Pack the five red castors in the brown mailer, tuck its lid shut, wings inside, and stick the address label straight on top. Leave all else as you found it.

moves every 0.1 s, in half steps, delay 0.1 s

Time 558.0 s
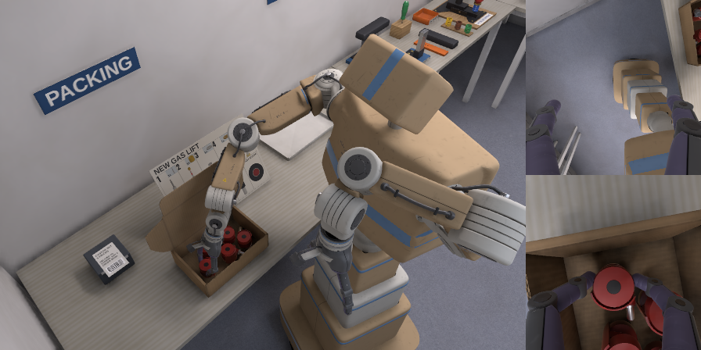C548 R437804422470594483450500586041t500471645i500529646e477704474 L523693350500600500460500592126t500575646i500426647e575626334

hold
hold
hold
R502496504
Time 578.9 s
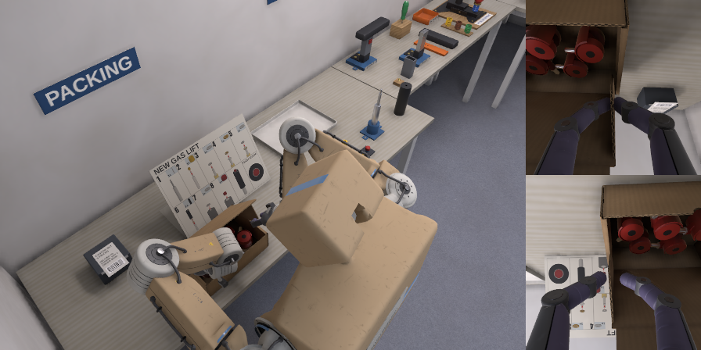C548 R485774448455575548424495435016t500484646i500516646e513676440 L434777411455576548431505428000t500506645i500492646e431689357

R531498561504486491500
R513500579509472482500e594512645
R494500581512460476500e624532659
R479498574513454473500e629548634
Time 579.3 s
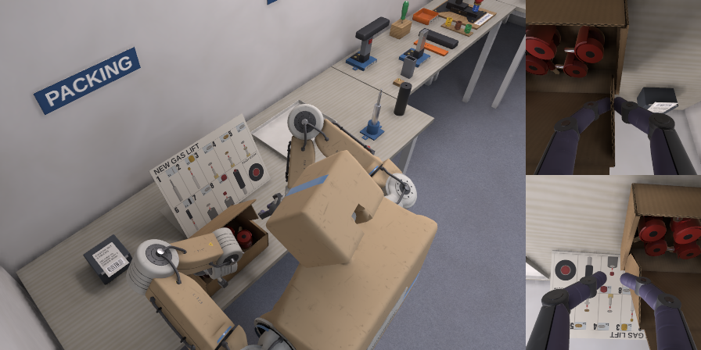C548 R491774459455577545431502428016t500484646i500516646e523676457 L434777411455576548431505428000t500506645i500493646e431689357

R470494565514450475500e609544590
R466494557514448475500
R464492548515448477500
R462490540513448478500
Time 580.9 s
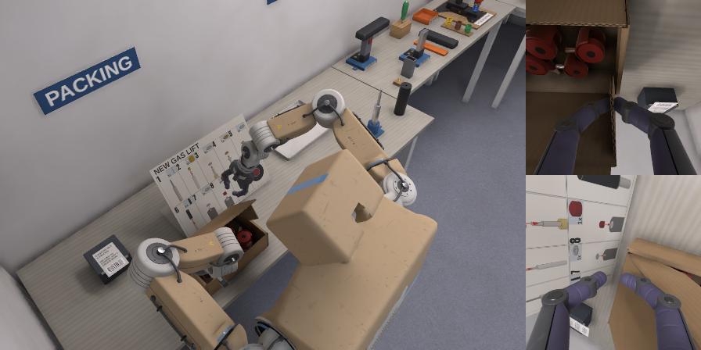C548 R460771477461591511576539447016t500484646i500516646e537683473 L434777411455576548431505428000t500506645i500493646e432689357

R467496456510444493500
R467498454509446495500
R467500452510446497500
R467500454510444497500
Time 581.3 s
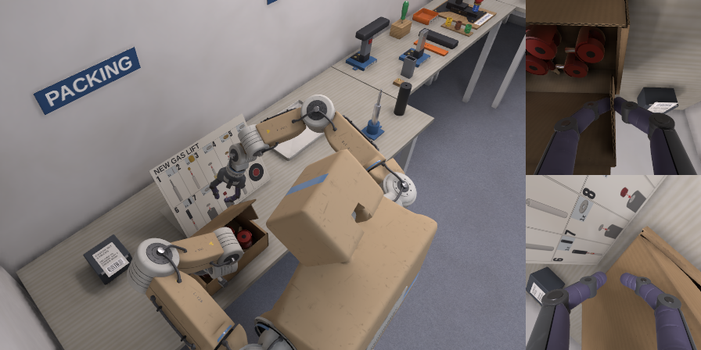C548 R452771467463593502592537486016t500484646i500516646e530683467 L434777411455576548431505428000t500506645i500493646e432689357

R467500456508444498500e462524474
R466504459509446500500
R463506463508446503500
R463504467508446503500
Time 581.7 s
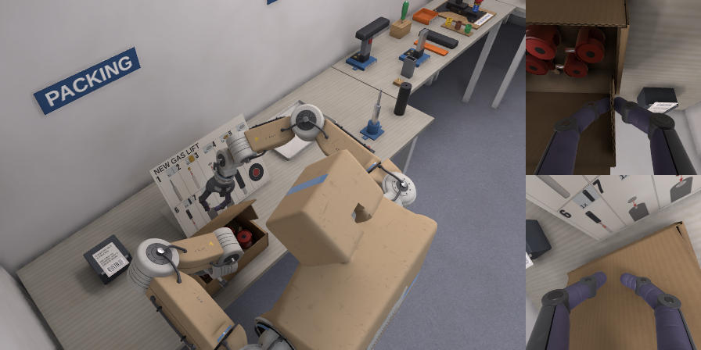C548 R444772458466594493590535528016t500484646i500516646e522686461 L434777411455576548431505428000t500506645i500493646e432689357

R468510469506448504500e462534465
R476518470506454504500e468542472
R495524473504472503500e483534488
R512524476501488502500
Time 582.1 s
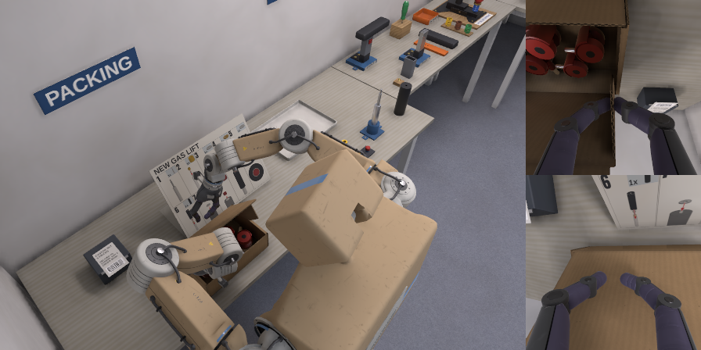C548 R437775451468594485571534561016t500484646i500516646e514691454 L434777411455576548431505428000t500506645i500493646e432689357

R515514486
hold
hold
R504496498
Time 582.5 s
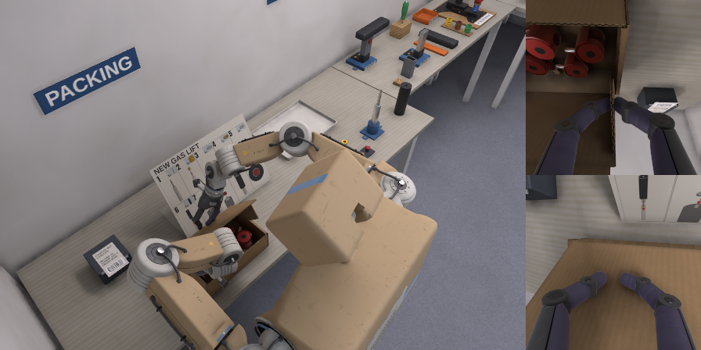C548 R438779448469593483568534565016t500484646i500516646e515693455 L434777411455576548431505428000t500506645i500493646e432689357

hold
Lt500488494i500519490
Lt500495498i500508497
R504498498 Lt500501500i500499500
R504500498 Lt500503500i500497500
Lt500505500i500495500
Lt500512500i500489500
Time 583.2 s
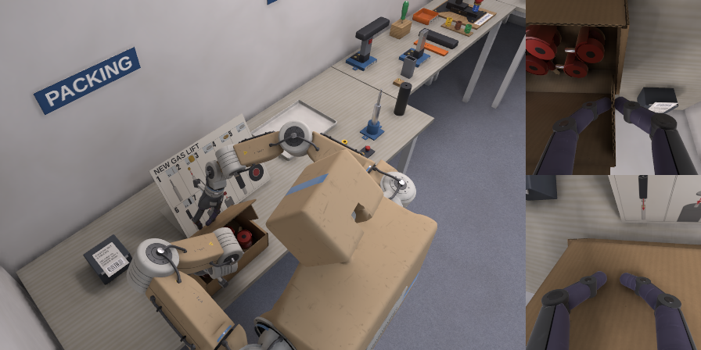C548 R438779447469593483568534565015t500484646i500516646e515693455 L434777411455576548431505428002t500509646i500490646e432689357

Lt500512500i500491500
Ri500501501 Lt500510499i500494500
Lt500502500
Lt500498500
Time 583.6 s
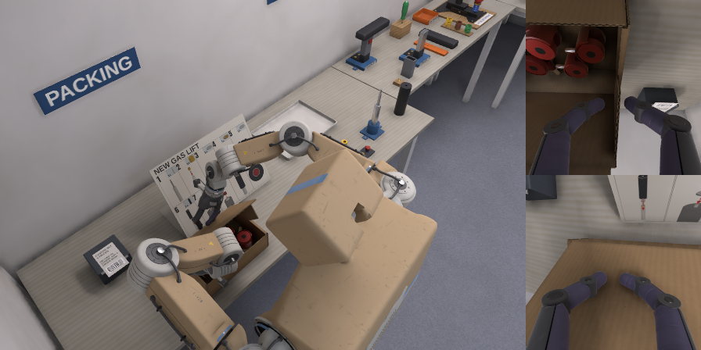C548 R438779448469593483568534565015t500484646i500515646e515693455 L434777411455576548431505428024t500522646i500481647e432689357

hold
hold
Ri500502501 L504496495
L517492485e513486507
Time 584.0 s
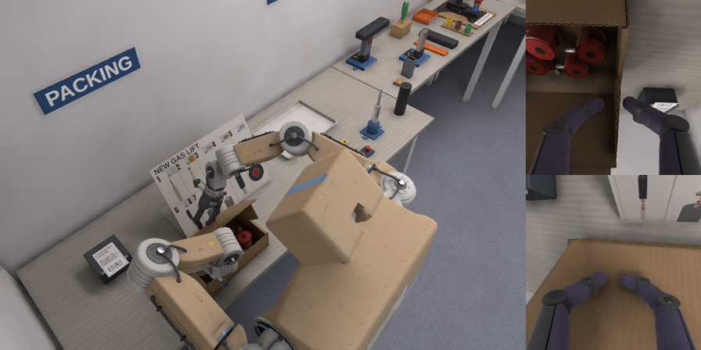C548 R438779448469593484568534565015t500484646i500515646e515693455 L434777411455576548431505428022t500520646i500481647e432689357

L530486471e531468516
R505498497 L533486468e536462518
L525488469e534466514
Ri500503501 L500492464e505478493
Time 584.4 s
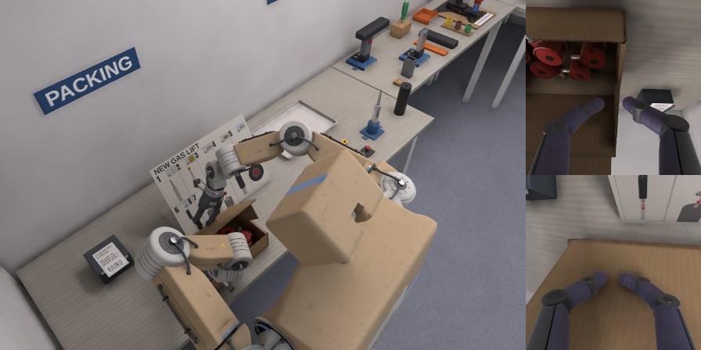C548 R438779447468593484568534565015t500484646i500515646e515693455 L440775406455575548431505428022t500520646i500481647e437683360

R503500496 L478494462
L494482479508498494500
L527468504516498487500
R505500497i500503501 L553466529520498483500
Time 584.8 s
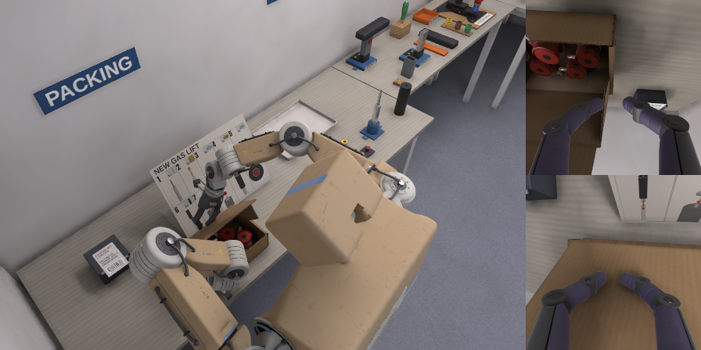C548 R438779447469594484568534565015t500484646i500516646e515693455 L439772401457575551432510428022t500520646i500481647e437679357

R507500496 L567468544525496478500
L563474544527496477500
R504502495 L551482539526496476500
R504502495i500504502 L540492529525498474500
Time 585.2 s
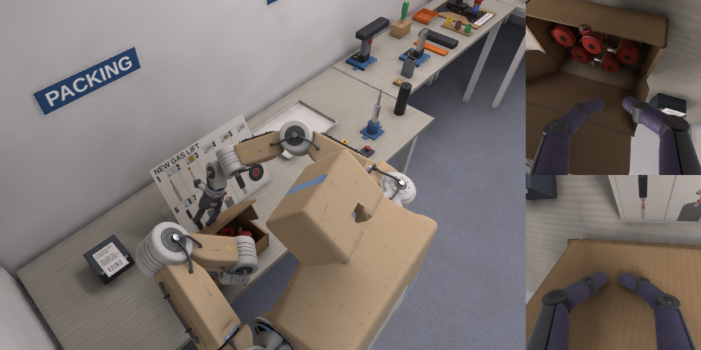C548 R439779447468593484568534565015t500484646i500515646e515693455 L452766410467571563437533430022t500520646i500481647e440677359

L531500522527498473500
Ri500505502 L526504516525498474500
R504502494 L524506512524500472500
Ri500506502 L524506508521502471500
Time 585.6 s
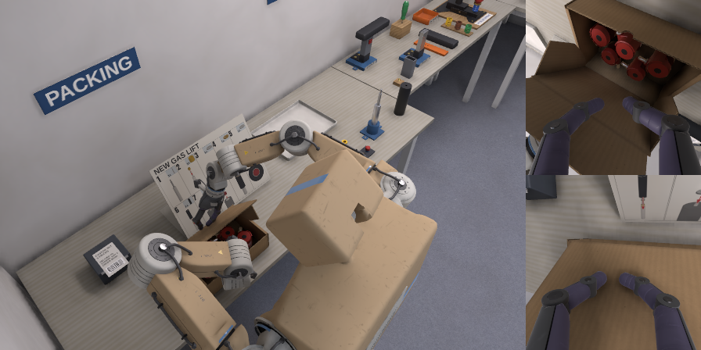C548 R439779447468593484568534565014t500484646i500515646e515693456 L458767416480563575448557437022t500519646i500481647e434684357

L522504504521502471500
R504502495 L523500502520502469500
L525496501520502469500
Ri500506502 L525488501520502469500
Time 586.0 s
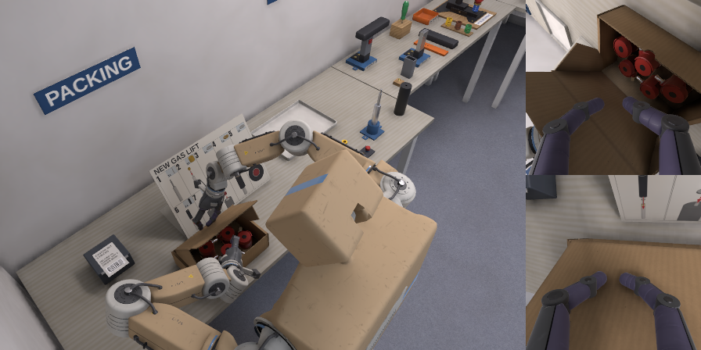C548 R439779447468593484568534565015t500484646i500515646e515693456 L463768418493555583464576447022t500519646i500481647e418704341

L523484502520502469500
Ri500506502 L524480503520504469500
L524474503519506468500e501548453
L524468503518508469500
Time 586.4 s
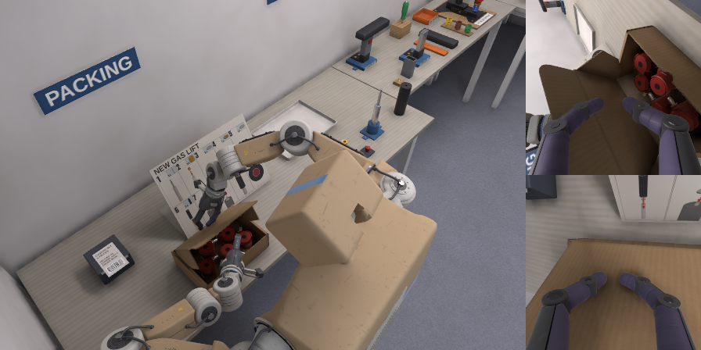C548 R439779447468593484568534565015t500484646i500516646e515693456 L468765418505544590482589458022t500519646i500481647e414726325

Ri500506502 L523466502517508467500
L516460501515506468500
L509452500515508468500
L496448500513510469500
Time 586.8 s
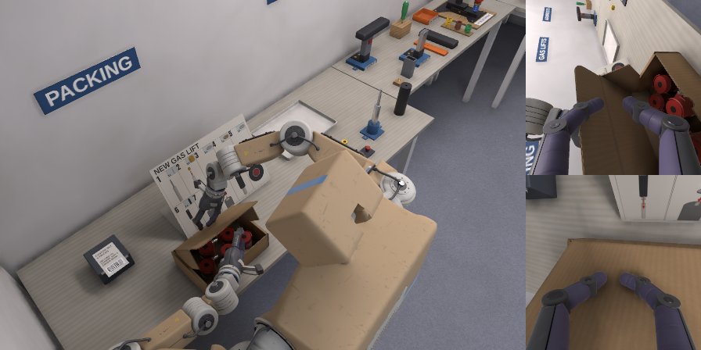C548 R439779447468593484568534565015t500484646i500516646e515693456 L472757419519530593503595469022t500519646i500481647e413729318

Ri500507502 L486448498511508470500
L486456498508506476500
L488468499504506482500e494476483
L494480501
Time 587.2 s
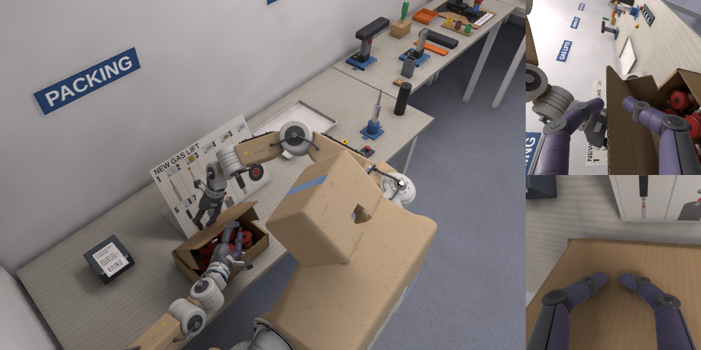C548 R439779447468593484568534565016t500484646i500516646e515693456 L469747418529519594522594475022t500519646i500481647e412725311

L500492500501502497500
hold
hold
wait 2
L504498503
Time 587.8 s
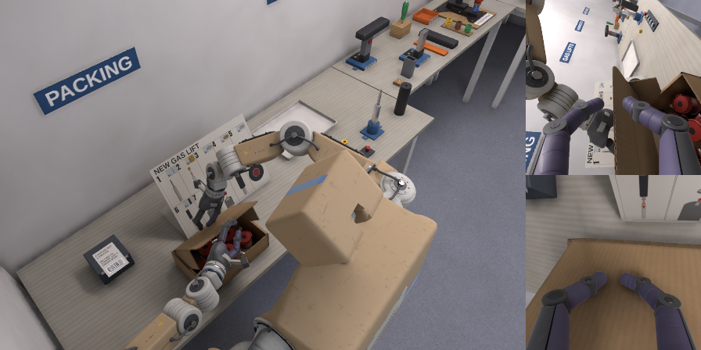C548 R439779447468593484568534565016t500484646i500516646e515693456 L468746418531517594524594475022t500519646i500481647e411723310

L505500504
L505500504
hold
hold
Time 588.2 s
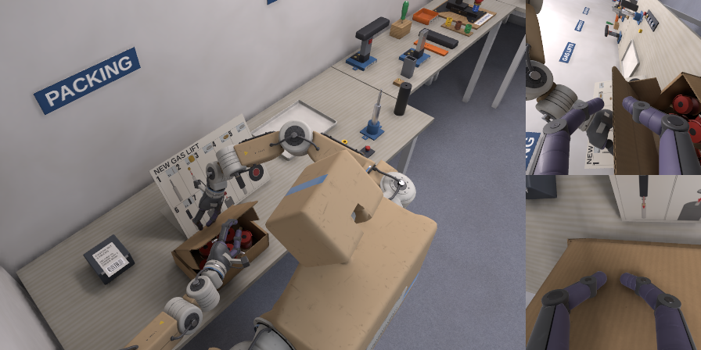C548 R439779447468593484568534565016t500484646i500516646e515693456 L468746419531517594524594475022t500519646i500481647e411723311

L485506519502500504500
L471516535505500509500
L473522532508500516500
L483522520514502524500
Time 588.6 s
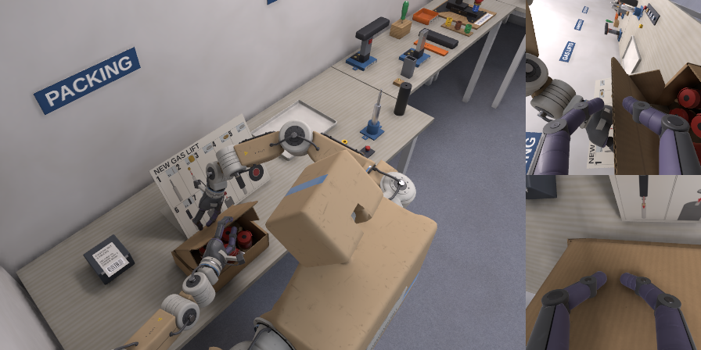C548 R439779447468593484568534565016t500484646i500516646e515693456 L464749424530516594519595477022t500519646i500481647e411724312

L488522513516502528500
L490520512518502531500e505518511
L495514507517504538500
L499506503518504545500
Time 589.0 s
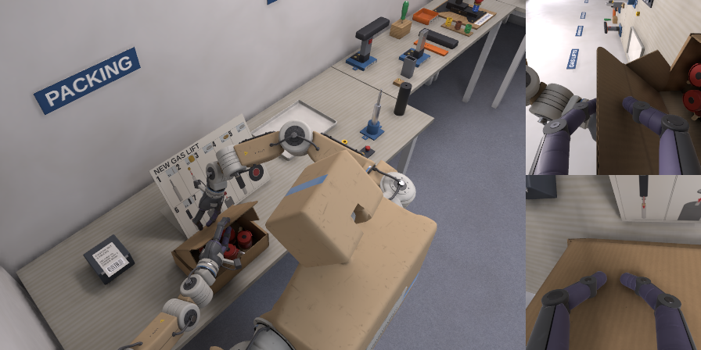C548 R439779447468593484568534565016t500484646i500516646e515693456 L461754427529511595497599489022t500519646i500481647e413729314

Ri500507503 L503504501520504548500
L504504500519502546500
L505506497521502545500
Ri500506502 L506510495526502543500e509522504
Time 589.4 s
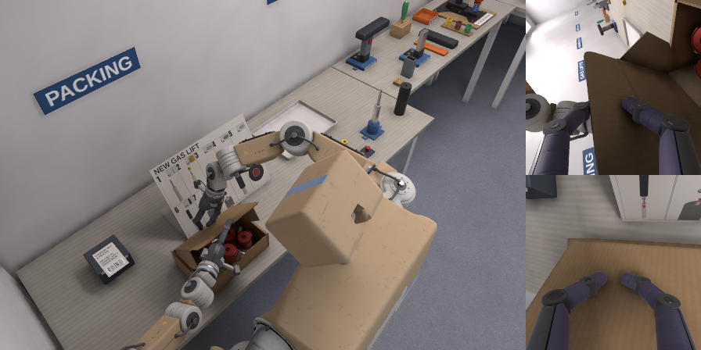C548 R439779447468593484568534565016t500484646i500517647e515693456 L461755427528507596463593504022t500520646i500481647e414731315

L508514494532500540500e514534506
L510516493535498538500i500502500
L509518495538498539500
L507520496538500539500
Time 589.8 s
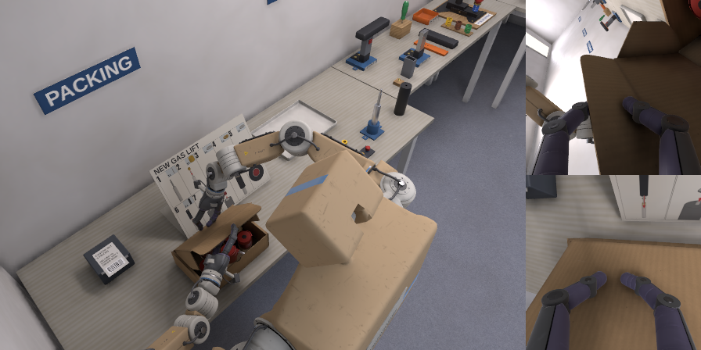C548 R439779447468593484568534565016t500484646i500516647e515693456 L462758426529492596438574525024t500520646i500479647e417738315

L504520498537500537500i500503499
Ri500505501 L503522501537498537500t500500501i500504499
L504522503538496539500
L502520504533496539500i500505499e530530532
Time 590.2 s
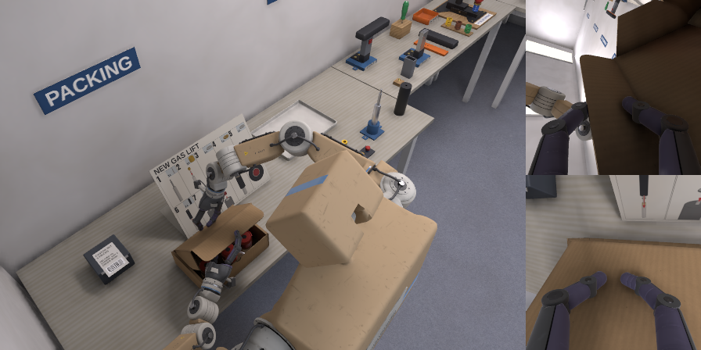C548 R439779447468593484568534565016t500484646i500516647e515693456 L463763425533474591421546542024t500519646i500478647e423748318

L500516504524494535500i500506498
L500512504517494529500t500501500
L500508504510494520500i500507498
Lt500501500
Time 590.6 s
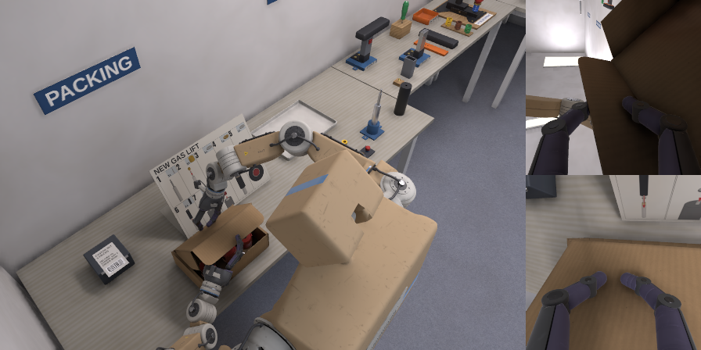C548 R439779447468593484568534565016t500484646i500516647e515693456 L463767425537467587412518545024t500519646i500479647e427753322

hold
Li500507499
L501496502498500496500t500507500i500500499
L503490501489504483500t500517499i500490499
Ri500504502 L504484500478508466500t500519499i500488499
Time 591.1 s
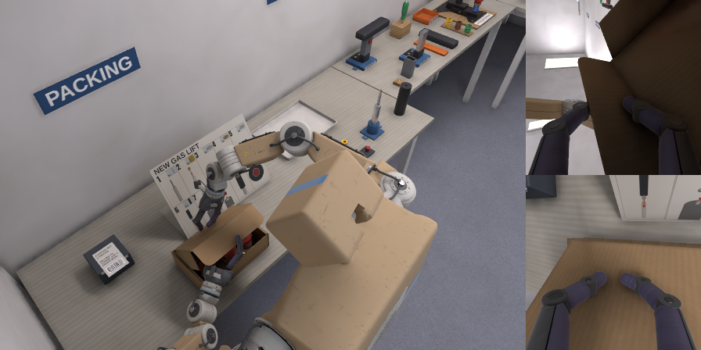C548 R439779447468593484568534565016t500484646i500516647e515693456 L463767425537466587412518544025t500521646i500480647e428754322

Ri500503501 L505480497470510455500t500511499i500488499
L508478494467510449500t500501500i500491500
Ri500501500 L512476492467508447500t500499500i500497500e478476480
Ri500500499 L512474489466508446500t500495500i500508500e478472482
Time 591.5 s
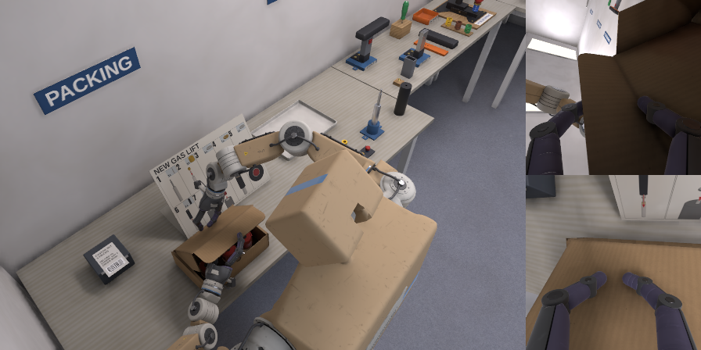C548 R439780447469594483568534565019t500484646i500519648e515693456 L463763424533473591426553542054t500537646i500467646e424750318

Ri500499500 L517474485467508447500t500490498i500519497
Ri500499500 L524470477467508447500t500498501i500500501
Ri500498500 L539466462468512451500t500501501
L546464454468516456500
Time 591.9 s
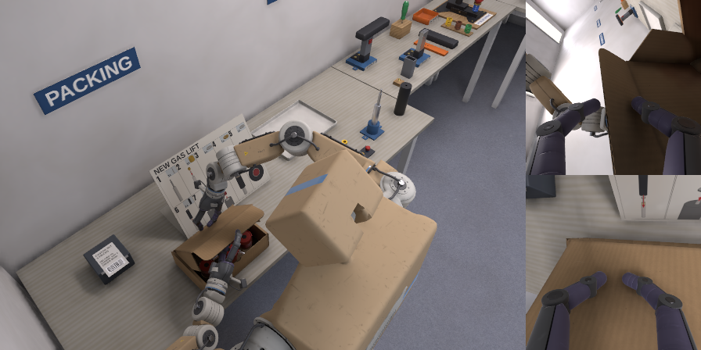C548 R439780447469594484568534565018t500484646i500519647e515693456 L467758421529485594457586527036t500530645i500477645e420745312

Ri500498499 L531472473462526470500
L510480497455536482500e456394511
Ri500498499 L498486510450538490500
L496488513446536491500
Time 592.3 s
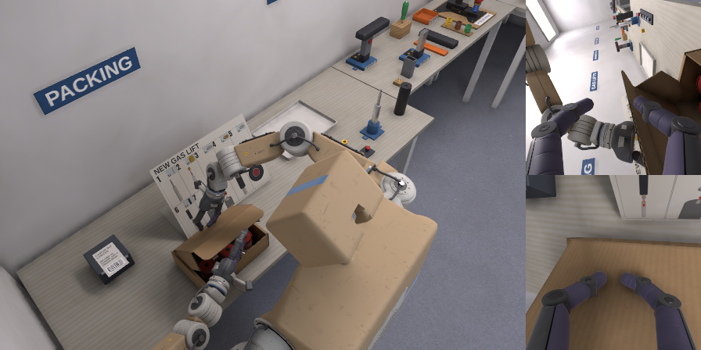C548 R439779446469594484568534565016t500484646i500516647e515694456 L473753415544503590484599505049t500533646i500468647e413731309

L496486513444534492500
L497486511441532494500
L497486511440530497500
Ri500500501 L497486513439528500500
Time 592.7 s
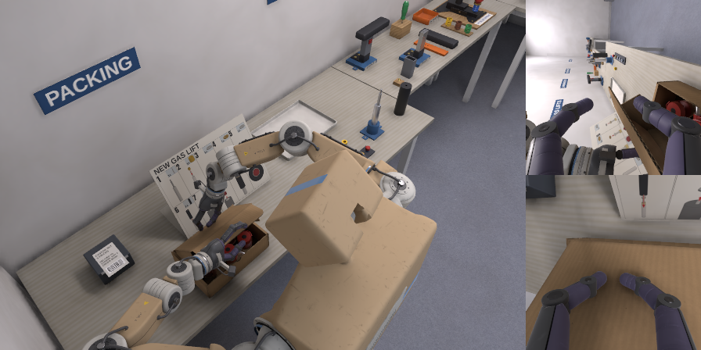C548 R439780447469594484568534565015t500484646i500515646e515693456 L472752417566533568486594468049t500533646i500467647e410710318

L498488514441524503500
Ri500501501 L499486516440522506500
L499488516447518507500
L498492514460514505500
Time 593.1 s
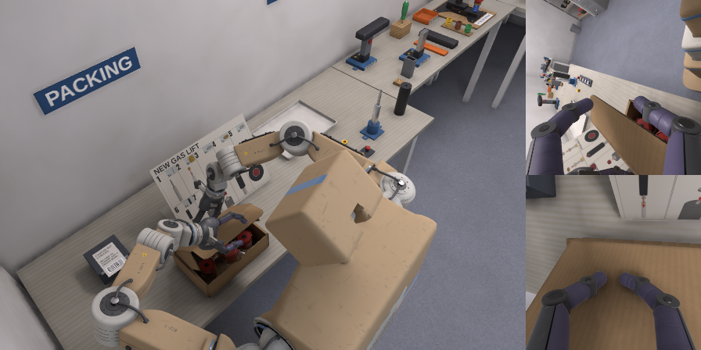C548 R439779447469594484568534565015t500484646i500515647e515693456 L471750419575557533476571433049t500533646i500467647e417695337

L501494506477508503500
Ri500502500
hold
Ri500503500
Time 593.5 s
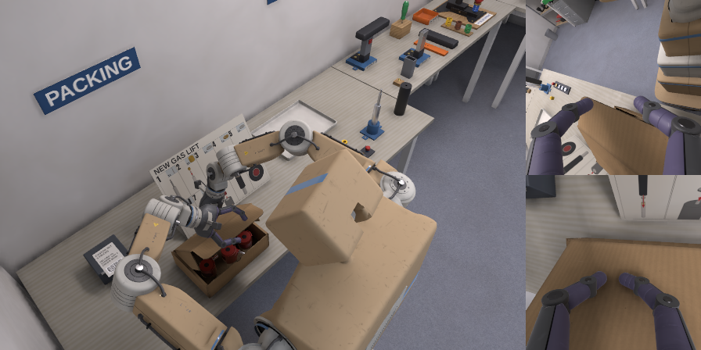C548 R439780447469593483568534565014t500484646i500515647e515693456 L471749421575563517470556422049t500533646i500467647e424690348

hold
L502498499
Ri500502501 L500506500
R505496497 L498518501
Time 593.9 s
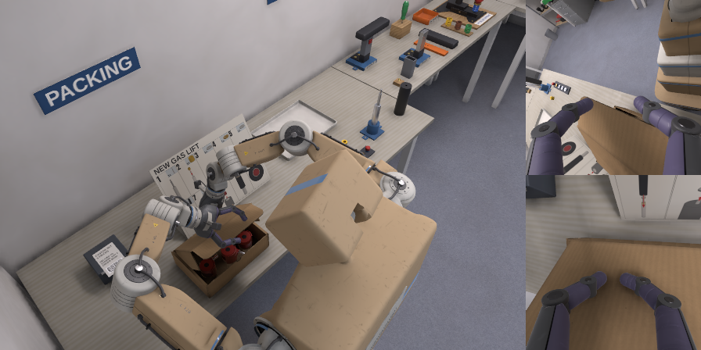C548 R439780447469593483568534565015t500484646i500516646e515693456 L470749421575563517470556423049t500533646i500467647e424690348

L496520502
Ri500502501 L496514505
R504498495 L497508504501500502500
L500508500502500504500
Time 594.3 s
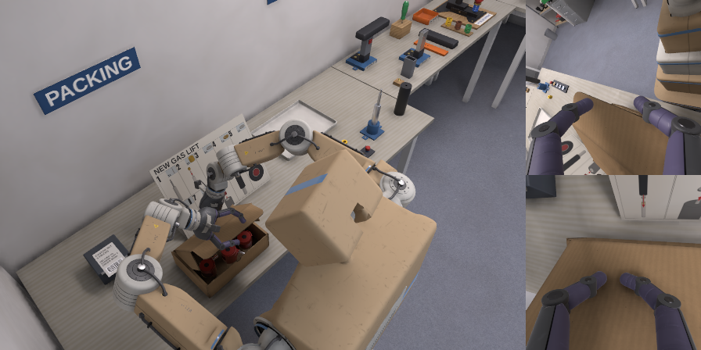C548 R439779447468593484568534565016t500484646i500516646e515693456 L469753422575563517470556423049t500533646i500467647e424692349

Ri500502501 L503514496505500504500
L506524495509500509500
L506530495513500512500e490500489
L504530495513500512500t500501500
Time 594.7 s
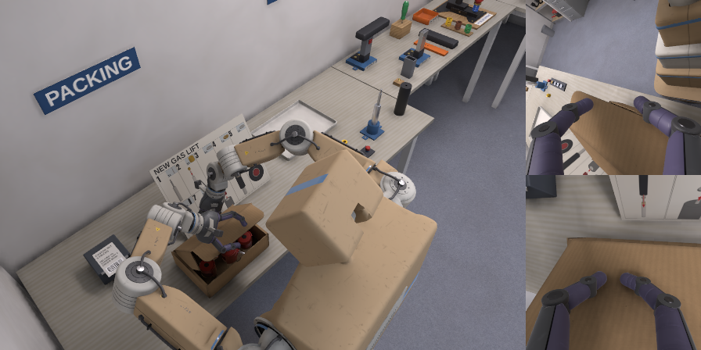C548 R439779447468593484568534565016t500484646i500516647e515693456 L470758421572566520467558425049t500533646i500467647e424693349

L503530496513500512500
Ri500502501 L499534498513500512500
R505500497 L496534502507494510500
R505502497 L493532508501486506500
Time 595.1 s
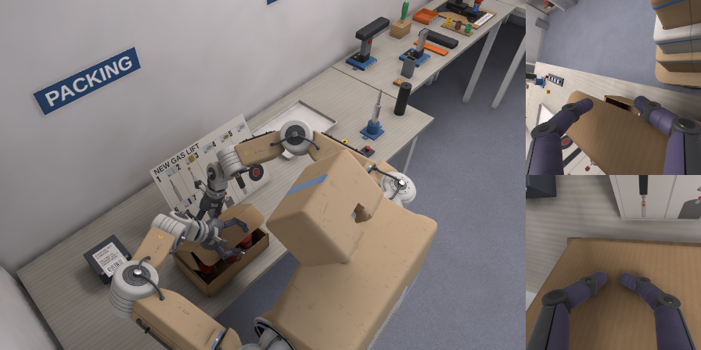C548 R439779446468593484568534565016t500484646i500516647e515693456 L470765421566570526463561430050t500533646i500467647e422693347

L491530509498482505500
R504500495i500503501 L490526507503482510500
R504500495 L492524506510482515500
R504500495 L492520506513482516500
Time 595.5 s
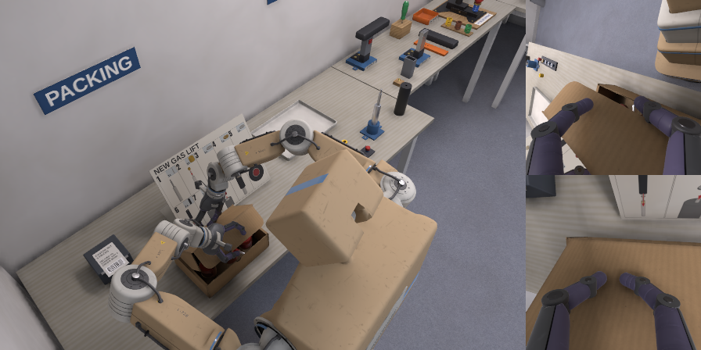C548 R439779446468593484568534565015t500484646i500515647e516693456 L468772423558574534469559426050t500534646i500467647e421696346

R504502495 L492518506511482517500
Ri500504501 L494520505509482518500
R506502495 L496518506507480519500
L498514505506478520500e508490512
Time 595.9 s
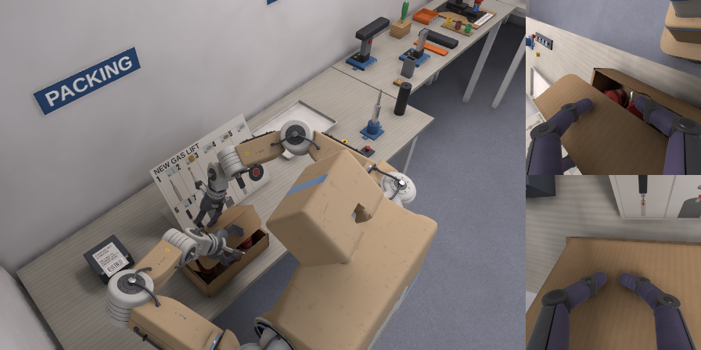C548 R440780446468593484568534565015t500484646i500515646e516693456 L467776425543577547471561426051t500534646i500466647e419697344

L499512503506478520500
R506502495 L499510503506478520500
L499510503505478518500
L499510503505476515500
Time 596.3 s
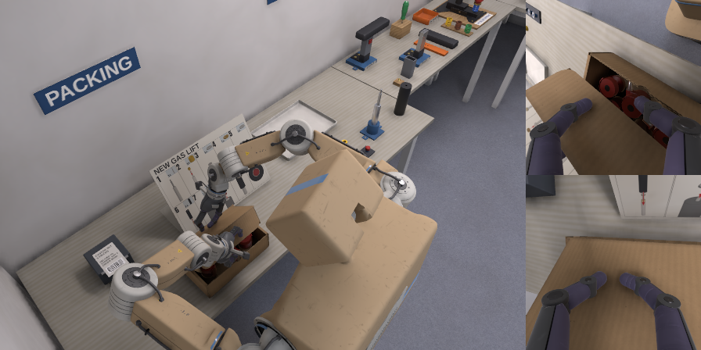C548 R440780446468593484568534565015t500484646i500515646e516693456 L466779426524579556474561425051t500534646i500466647e421695346

L499508503505480513500i500502500
Ri500505502 L498506501505486509500
R504500495 L498502501503492505500
Li500503500
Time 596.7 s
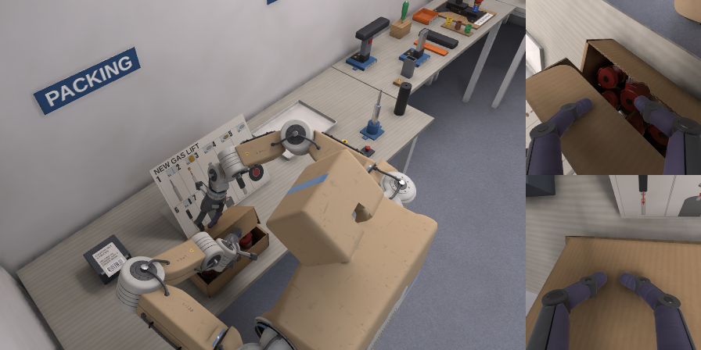C548 R440780446468593484568534565015t500484646i500516646e516693456 L466781426511578561478562425052t500534646i500466647e424696350

hold
hold
R504502495 L501502497499492503500
R506504495 L503506496498486505500
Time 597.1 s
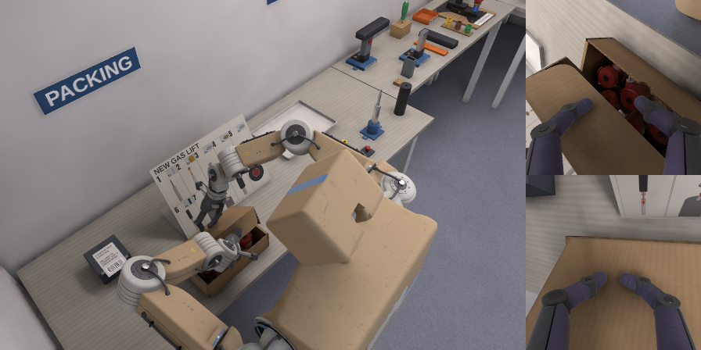C548 R440780446468593484568534565016t500484646i500516647e516693456 L466781426510578561478562424050t500534646i500467647e424696351

R509506491 L509512495498484505500
R511508490 L512520492496482505500
R511510490 L512526492496482505500e532508537
R511512490 L512528492496482506500
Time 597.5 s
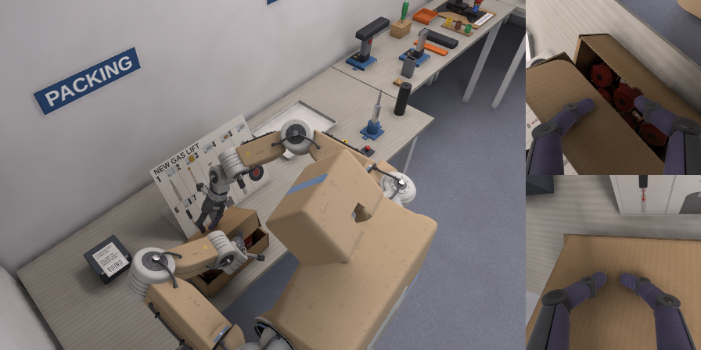C548 R441781445468593484568534565016t500484646i500516647e516693457 L468785425500580560485560421049t500534646i500469647e429697356

R511512490 L509526491498486505500i500499500
R511510490 L509526491500490504500
R510512488 L506530490500492504500i500498500
R508512489 L505530493502496504500i500497500
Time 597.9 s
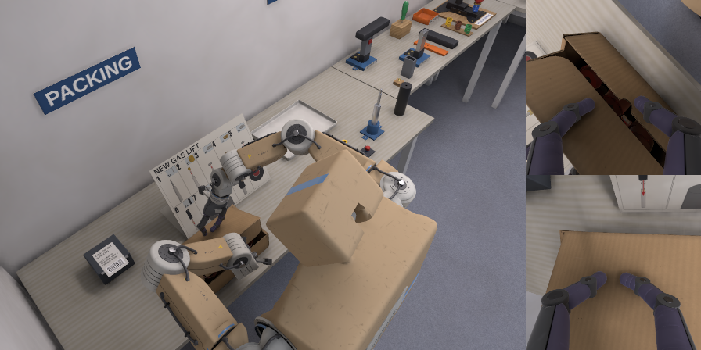C548 R442783444468593484568534565015t500484646i500515647e516694458 L470791423492580559490559420048t500534646i500469646e435700363

R507510492 L504522494502498504500
R505508493i500506501 L502512495
L501506497501500502500i500496501
hold
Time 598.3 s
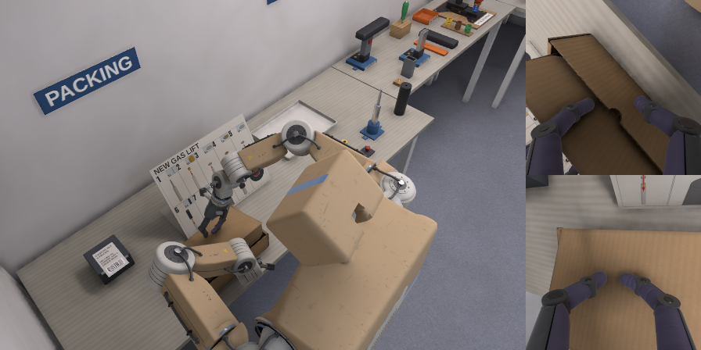C548 R442785443468593484568534565015t500484646i500516646e517695458 L470796422490579560489559420049t500534646i500469646e437705365

R504502495 Li500496501
Ri500505502 Li500495501
hold
L505496493
R504504495 L511496486i500495501e496510497
R506506495i500505503 L511492474i500495501e488518490
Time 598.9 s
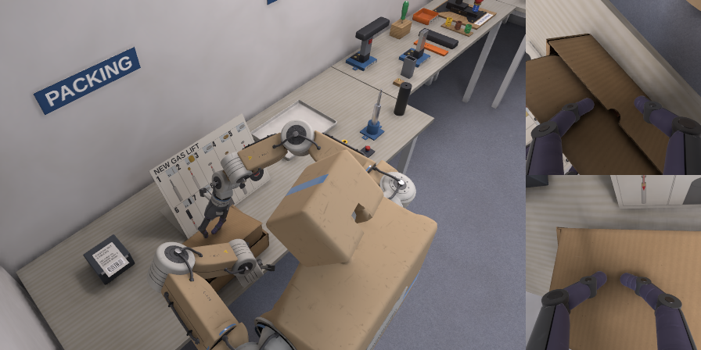C548 R443785443468593484568534565016t500484646i500516646e517695458 L471796422489579560489559420049t500534646i500468646e437705365

R506508495i500506503 L506490463e486508489
R507512492 L494486458i500501500
R507516492 L484482456i500503499
R507520492 L481480463
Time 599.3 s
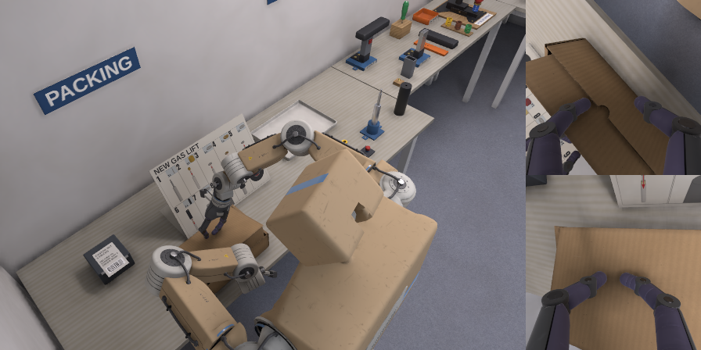C548 R443786443468593484568534565015t500484646i500516647e516696458 L471794415489579560489559420054t500534646i500464647e434706363

R507522492 L485484470
R508520494 L491488478
R506518495 L495492485
R505514497 L496494493
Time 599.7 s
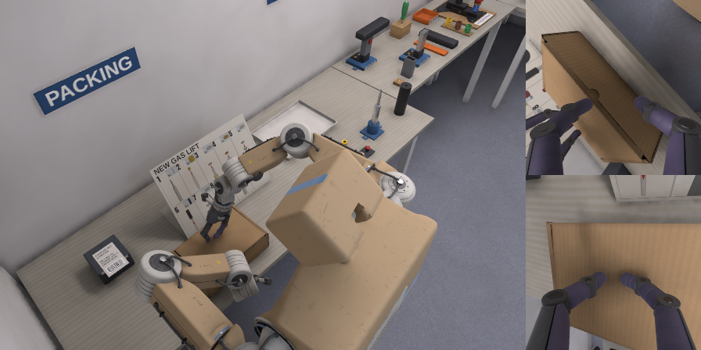C548 R444790442468593484568534565016t500484646i500516647e516698458 L468791408489579560489560420051t500534646i500467646e430704359

R504508498
hold
R503506496
Ri500508503
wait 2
Ri500509503
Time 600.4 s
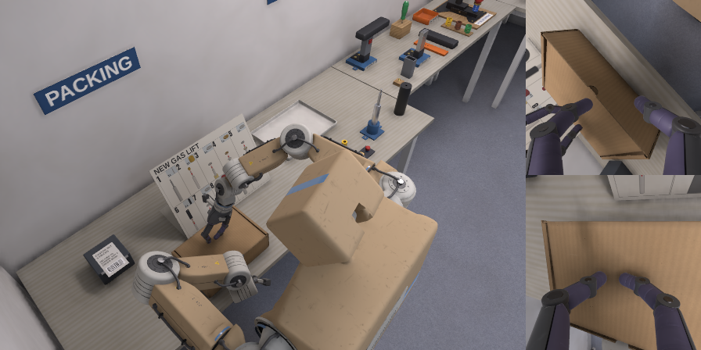C548 R444791442469593484568534565014t500484646i500515646e516699458 L467791408489579560489559420051t500534646i500467646e429703358

L503496496
L500496496
hold
Ri500510503
hold
